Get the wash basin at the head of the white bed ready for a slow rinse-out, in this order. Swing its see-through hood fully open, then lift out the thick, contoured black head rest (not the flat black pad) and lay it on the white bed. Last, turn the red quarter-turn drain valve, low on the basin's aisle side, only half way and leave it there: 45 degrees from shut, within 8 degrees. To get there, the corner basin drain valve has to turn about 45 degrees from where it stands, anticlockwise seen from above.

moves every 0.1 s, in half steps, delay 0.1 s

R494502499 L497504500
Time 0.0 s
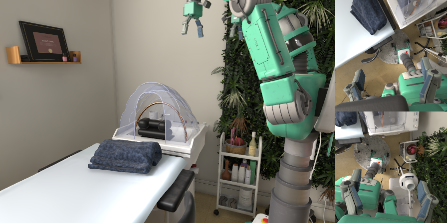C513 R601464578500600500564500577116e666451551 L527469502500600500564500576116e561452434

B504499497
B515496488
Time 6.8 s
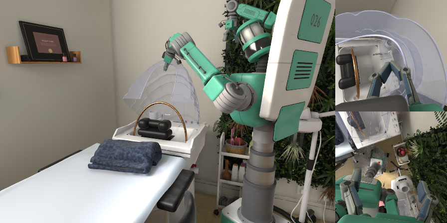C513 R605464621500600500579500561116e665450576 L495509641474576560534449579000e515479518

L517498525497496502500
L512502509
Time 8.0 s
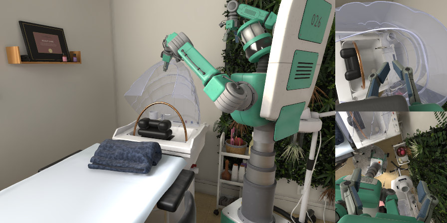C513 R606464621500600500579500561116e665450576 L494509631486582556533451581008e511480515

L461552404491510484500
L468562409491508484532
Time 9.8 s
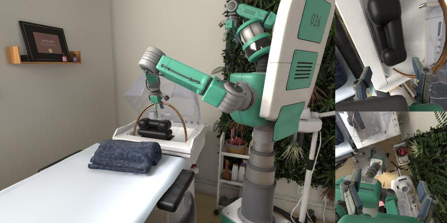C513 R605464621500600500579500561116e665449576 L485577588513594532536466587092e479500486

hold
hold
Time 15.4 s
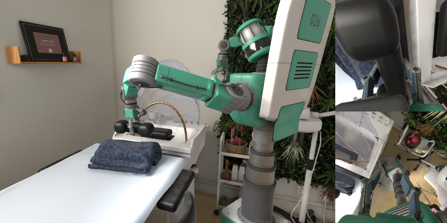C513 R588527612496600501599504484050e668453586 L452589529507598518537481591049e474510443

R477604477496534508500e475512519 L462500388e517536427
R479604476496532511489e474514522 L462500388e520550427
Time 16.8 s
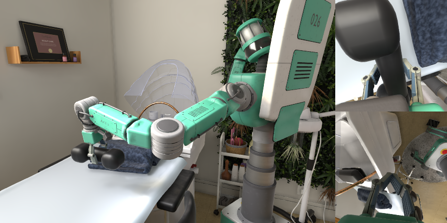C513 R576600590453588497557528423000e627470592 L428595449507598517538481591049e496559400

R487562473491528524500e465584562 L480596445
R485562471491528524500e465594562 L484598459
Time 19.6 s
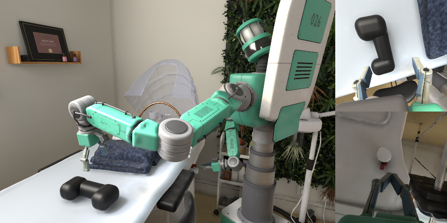C513 R552662563416531544454500411000e611586595 L430589437506598516537482591092e502558395

hold
hold
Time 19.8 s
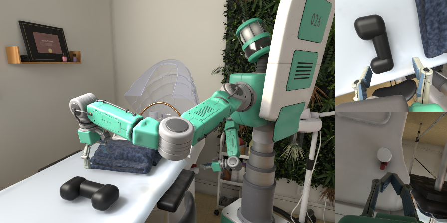C513 R552662563416531544454500411000e611586595 L431588437507598516537482591092e502557394

hold
hold
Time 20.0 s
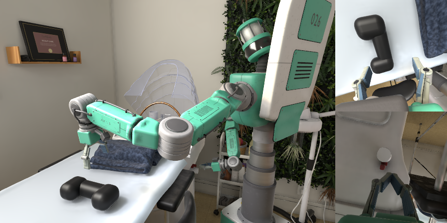C513 R552662563416531544454500411000e611586595 L431589437507598517537482591092e502557394

R498502497
R498504497 L497504500
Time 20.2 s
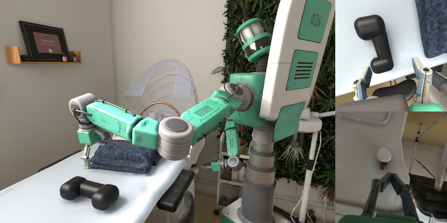C513 R552662563416531544454500411000e611586595 L431589437507598517537482591092e502557395

hold
L497504500
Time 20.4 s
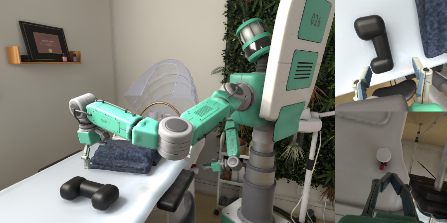C513 R552662562416531544454500411000e611586595 L431589437507598517537482591092e502557395

hold
hold
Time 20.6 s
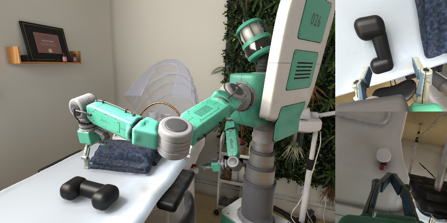C513 R552662562416531544454500411000e611586595 L431589437507598517537482591092e502557395

R479508506
R461516515
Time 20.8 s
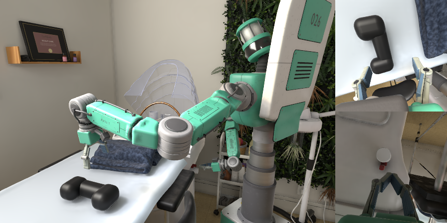C513 R552662563416531544454500411000e611586595 L431589437507598517537482591092e501557395

R460518523
R469514526
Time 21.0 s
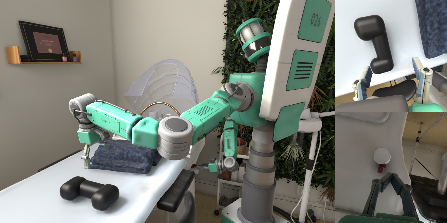C513 R547664565416531544454500411000e610586594 L430589437507598517537482591092e501557395

R486508528
R502504526
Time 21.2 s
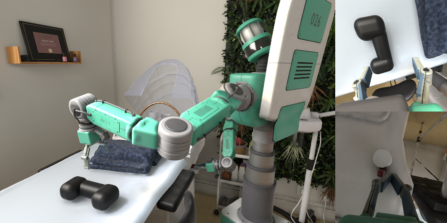C513 R544665568416531544454500411000e610586594 L430589437507598517537482591092e501557395

R510502523
R509502521
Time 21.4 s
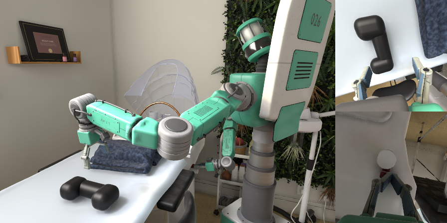C513 R545665570416531544454500411000e611586596 L430589437507598517537482591092e501557395

R507502515
hold
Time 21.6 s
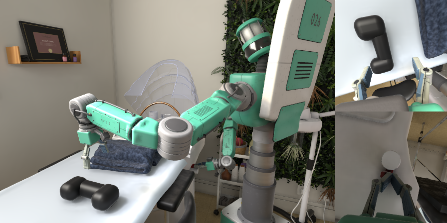C513 R546665572416531543454500411000e611585597 L430589437507598517537482591092e502557395

hold
hold
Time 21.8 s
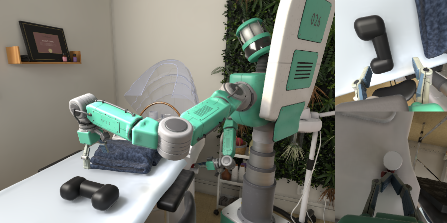C513 R546665573415531543455500411000e612585598 L430589437507598517537482591092e502557395

hold
R501502504
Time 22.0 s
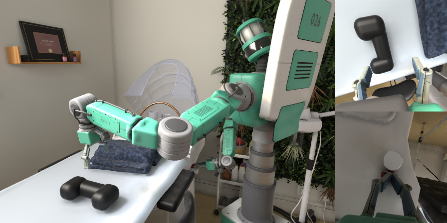C513 R546665573415531543455500411000e612585598 L430589437507598517537482591092e502557395

hold
R502502506
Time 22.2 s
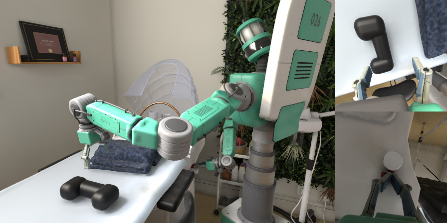C513 R546665573415531543455500411000e612585598 L430589437507598517537482591092e502557395

hold
hold
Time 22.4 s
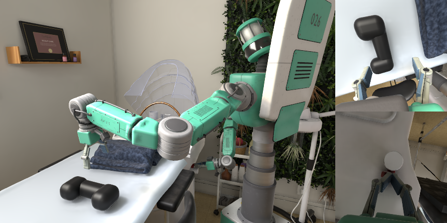C513 R546665573415531543455500411000e612585598 L430589437507598517537482591092e502557395

hold
hold
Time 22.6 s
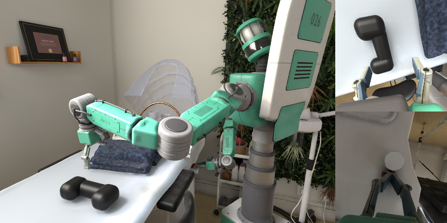C513 R546665573415531543455500411000e612585598 L431589437507598517537482591092e502557395

R515496486499498498500
R529484472497494492515
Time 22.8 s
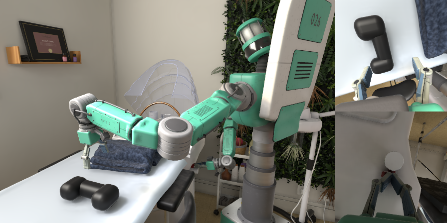C513 R546665573415531543455500411000e612585598 L430589437507598517537482591092e502557395

R545464476493486485500
R553446490491482479540e506416571
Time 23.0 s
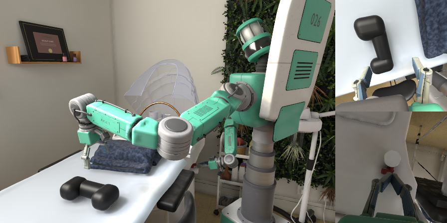C513 R550663570415535540458500409000e612583600 L431589437507598517537482591092e502557395

R554430504492480476540e508390580
R547420512492480476540e517380578
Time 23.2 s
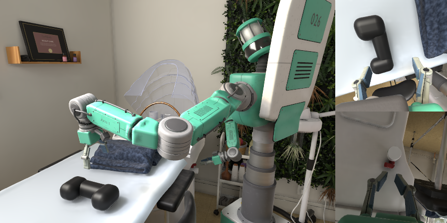C513 R557656570416544532464500407034e612575606 L431589437507598517537482591092e502557395

R537428515493484480540e523390566
R527446509495488486526
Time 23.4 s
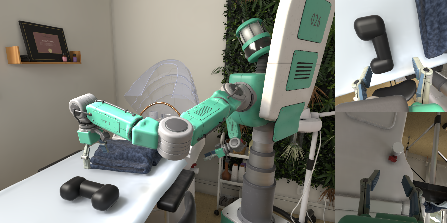C513 R561647572418552525471500404067e612563614 L431589437507598517537482591092e501557395

R515472503498492491500
hold
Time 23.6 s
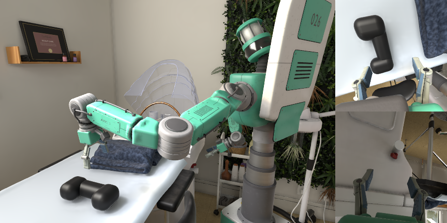C513 R564643573419556521475500403081e614554618 L431589437507598517537482591092e502557395

hold
hold
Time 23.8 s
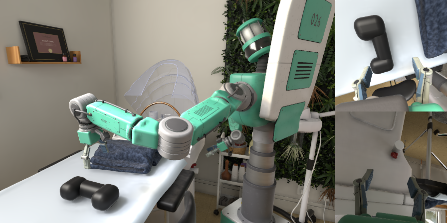C513 R564642573420556520476500403081e614552618 L431589437507598517537482591092e502557395

R499500498
hold
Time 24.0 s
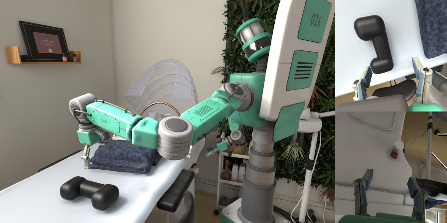C513 R564642573420556520476500403081e614552618 L431589437507598517537482591092e501557395

hold
hold
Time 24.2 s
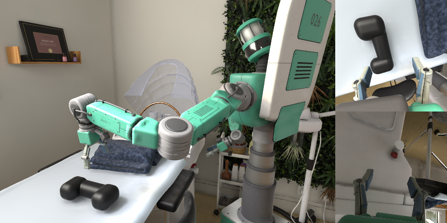C513 R564642573420556520476500403081e614552618 L431589437507598517537482591092e501557395

hold
hold
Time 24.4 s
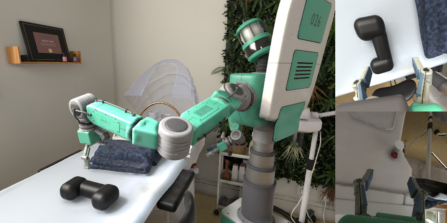C513 R564642573420556520476500403081e614552618 L431589437507598517537482591092e501557395

hold
hold
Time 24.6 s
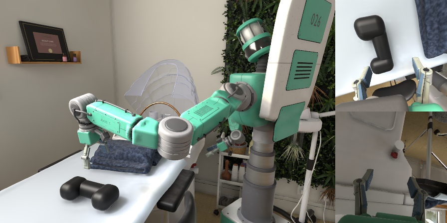C513 R564642573420556520476500403081e614552618 L431589437507598517537482591092e501557395

hold
hold
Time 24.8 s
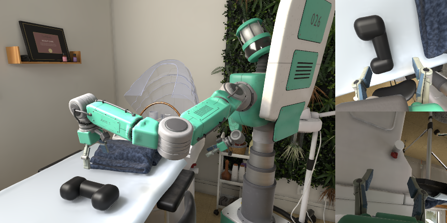C513 R564642573420556520475500403081e614552618 L431589437507598517537482591092e501557395

hold
hold
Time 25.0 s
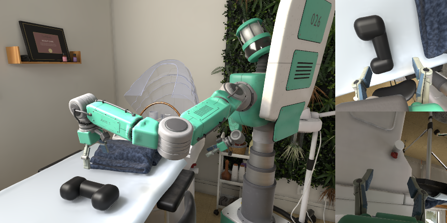C513 R564642573420556520475500403081e614552618 L431589437507598517537482591092e501557395

done
